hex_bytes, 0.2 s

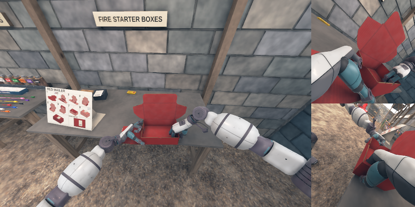R 155 650 428, 0 100 0, -100 0 1, 4, tips 22 49 151, 29 72 154, 6 73 153. L -81 632 459, 97 25 -3, -6 12 -99, 109, tips 23 23 148, 30 -52 79, 5 -161 146. Base. Camera 1455, 0 62 78, 100 0 0

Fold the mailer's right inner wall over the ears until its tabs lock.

800800800800800800FEE8008008008067F37FD8008008008008008008008008000007FB8917BA800800800803712773800800800
